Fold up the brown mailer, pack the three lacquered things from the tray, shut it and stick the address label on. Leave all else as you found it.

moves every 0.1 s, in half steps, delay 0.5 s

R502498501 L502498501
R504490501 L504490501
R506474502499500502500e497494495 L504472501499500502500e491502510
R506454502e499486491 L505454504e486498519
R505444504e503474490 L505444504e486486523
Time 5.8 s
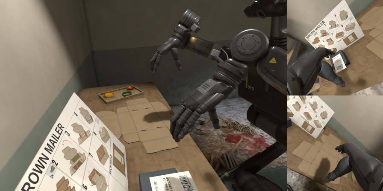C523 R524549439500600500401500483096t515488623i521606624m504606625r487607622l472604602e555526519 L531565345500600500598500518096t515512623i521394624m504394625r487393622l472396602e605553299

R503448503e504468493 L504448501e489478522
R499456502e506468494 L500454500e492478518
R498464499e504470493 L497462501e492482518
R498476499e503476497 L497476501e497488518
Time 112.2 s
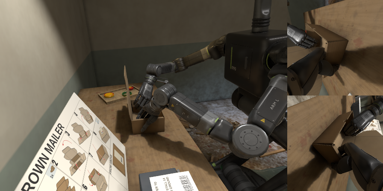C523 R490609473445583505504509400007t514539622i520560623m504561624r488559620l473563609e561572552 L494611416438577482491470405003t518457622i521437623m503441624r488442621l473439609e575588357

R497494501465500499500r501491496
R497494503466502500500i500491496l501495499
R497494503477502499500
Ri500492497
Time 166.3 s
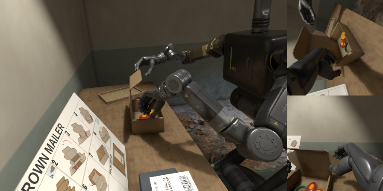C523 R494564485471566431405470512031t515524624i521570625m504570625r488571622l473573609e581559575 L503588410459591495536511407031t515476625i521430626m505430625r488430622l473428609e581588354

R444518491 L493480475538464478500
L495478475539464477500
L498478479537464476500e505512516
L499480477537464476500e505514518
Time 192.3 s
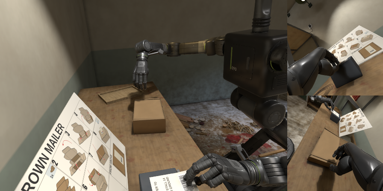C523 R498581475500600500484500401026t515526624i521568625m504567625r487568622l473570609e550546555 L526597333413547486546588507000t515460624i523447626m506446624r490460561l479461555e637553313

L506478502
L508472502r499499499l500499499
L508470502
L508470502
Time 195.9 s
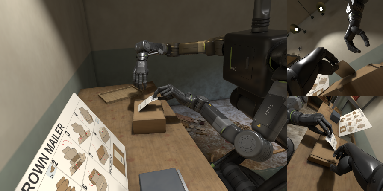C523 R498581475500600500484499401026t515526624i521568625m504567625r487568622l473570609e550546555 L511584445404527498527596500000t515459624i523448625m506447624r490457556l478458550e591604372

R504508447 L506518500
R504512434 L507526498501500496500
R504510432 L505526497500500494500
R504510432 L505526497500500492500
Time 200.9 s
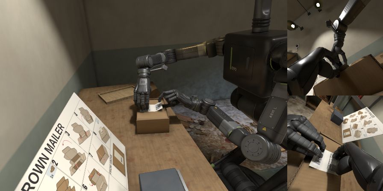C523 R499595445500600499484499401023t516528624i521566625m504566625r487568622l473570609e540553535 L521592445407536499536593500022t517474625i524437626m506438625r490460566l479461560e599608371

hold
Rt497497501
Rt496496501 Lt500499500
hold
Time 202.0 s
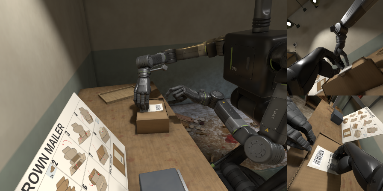C523 R499595445500600499484499401024t516529624i521568625m504567625r487568622l473570609e540553535 L527589445410544499543590500017t515469625i524437626m506438625r490460566l479461560e600609371

Rt497495501 L509486450500500494500t500509500i500491500m500490500
R504506501t498491501i500503500m499510502r500503500l500504500 L514478416499500489500t500514500i500486500m500485500
R513490500503500499500t498490501m499510502 L508476402500500485500t500517500i500484500m500483500e518468409
R528478498t499491501m500510502 L493476403500500485500t500514500i500486500m500486500e509458411
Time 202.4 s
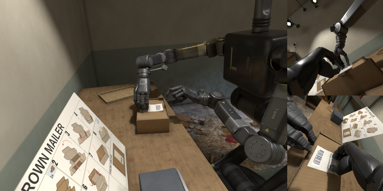C523 R499595445500600499484499401026t514526624i521568625m504566625r487568622l473570609e540553535 L527589445410544499544590500017t515469625i524437626m506438625r490460566l479461560e600609371

R548478500t502500500 L477476405500500485500m500492500e505448411
R561490500t503504499m500497498 L469476406500500487500e505444416
R560504502t503505499m500494498 L464476409500500487500e504438420
R548514500 L464478409500500487500e507432423
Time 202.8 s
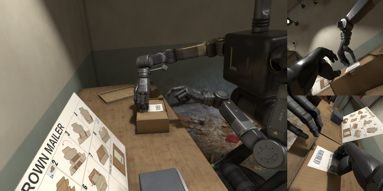C523 R500595445500600500484500401037t512520625i521570625m503572626r487570622l473573609e540553536 L529586432413550499550587500046t515483625i524423626m506422625r490460566l479461560e604605358

R527522500 L463480411500500485500e512428428
R511524499t500501500 L468482423500498487500e514438442
L481488454e508464469
Rt500500501
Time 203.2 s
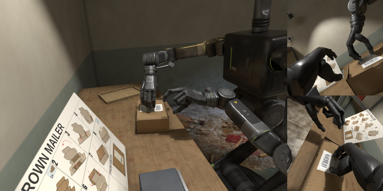C523 R512593445500600500484500401035t515521624i521571625m504573625r487571622l473574609e542552540 L522581410419559500559581500062t515492625i524414626m506414625r490460566l479461560e605594341

Rt500505499i500498500m500500501 L500500500500500500500
Rt501511498i500495499m500498500
Rt501511498
Rt500505499i500498500
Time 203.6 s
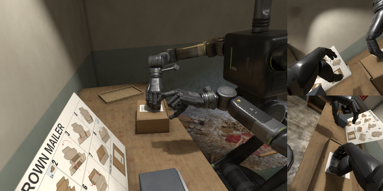C523 R514596445500600500484500401034t515522624i521570625m504570625r487571622l473574609e543553541 L517578397423564499564577501062t515492625i524414626m506414625r490460566l479461560e608582329

R503508505t500499501i500501501m500500501 L501498503
Rt499491501i500506501m500502501
Rt499492501m501503501 L503498503
Rt499492501i500507501m501502501 L503498505
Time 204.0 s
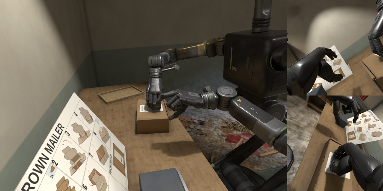C523 R514596444500600500484500401023t516530623i521566624m504569624r487571622l473574609e542553541 L517578397423564499564577501062t515492625i524414626m506414625r490460566l479461560e608582329

Rt500493501i500506501
Rm500502502
Rt500494501i500505501
Rt500495501
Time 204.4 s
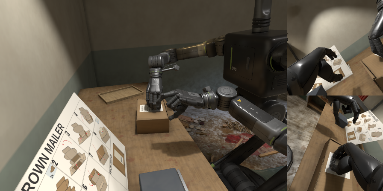C523 R514596444500600499484499401028t515527623i521568625m504570624r487571622l473574609e543554541 L517578397423564499564577501062t515492625i524414626m506414625r490460566l479461560e608582329

hold
R503494505t500490501i500510501m500510502r500507500l500506500
R503468509503502499500t500482500i500518500m500516501r500512500l500510500
R502446532498508499500i500516499m500521500r500513500l500511500 L502498501
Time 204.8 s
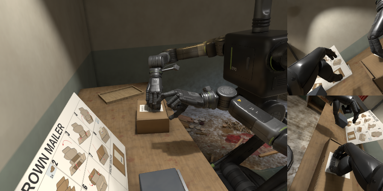C523 R514596445500600499484499401035t515521624i521572625m504570625r487571622l473574609e543553541 L518578398423564499564577501062t515492625i524414626m506414625r490460566l479461560e607582329

R506442567495518503500t500495499i500505499m500509499
R511452598492526504500t500501500i500498500m500500499l500503500
R514458609491528503500i500496500l500502500
R513460611491528503500t500502500m500497500e586470594
R512462609491528503500t500501500
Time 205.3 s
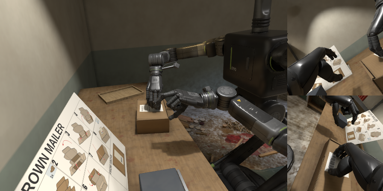C523 R514589449500600499480499402069t515505624i521589625m504589626r487584622l473585610e543551544 L517579397423564499564577501062t515492625i524414626m506414625r490460566l479461560e607582329

R510462608491528503500
R511462606493528502500
R509468585495522503500
R505482544497512501500
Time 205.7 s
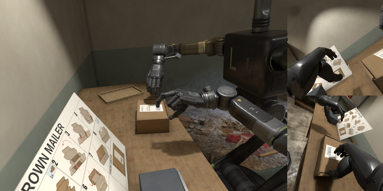C523 R516581471496600493461492408063t515508624i521586625m504586625r487586622l473588609e558546563 L518578398423564499564577500062t515492625i524414626m506414625r490460566l479461560e607582329

hold
R499500497501500498500
hold
hold
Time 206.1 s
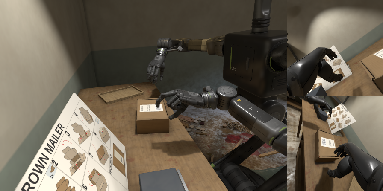C523 R518574490492599489446486417063t515508624i521585625m504585625r487586622l473588609e578541577 L518578398423564499564577500062t515492625i524414626m506414625r490460566l479461560e607582329

R503498499
hold
hold
hold
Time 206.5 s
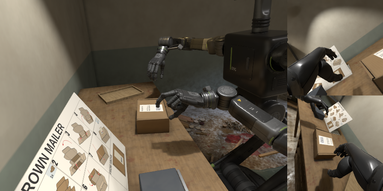C523 R518574490493599489446486417063t515508624i521585625m504585625r487586622l473588609e580540578 L518578398423564499564577500062t515492625i524414626m506414625r490460566l479461560e607582329

hold
hold
hold
hold
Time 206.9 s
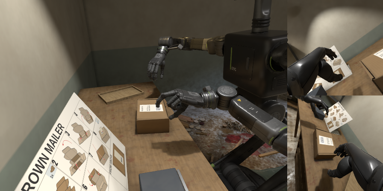C523 R518574490493599489446486417063t515508624i521585625m504585625r487586622l473588609e579540578 L518578398423564499564577500062t515492625i524414626m506414625r490460566l479461560e607582329

hold
hold
hold
hold
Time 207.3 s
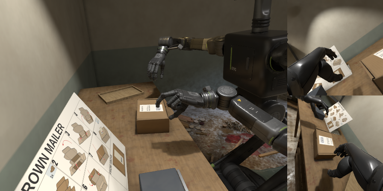C523 R518574490493599489446486417063t515508624i521585625m504585625r487586622l473588609e579540578 L518578398423564499564577500062t515492625i524414626m506414625r490460566l479461560e607582329

hold
hold
hold
hold
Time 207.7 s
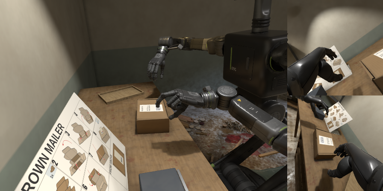C523 R518574490493599489446486417063t515508624i521585625m504585625r487586622l473588609e579540578 L518578398423564499564577500062t515492625i524414626m506414625r490460566l479461560e607582329

done
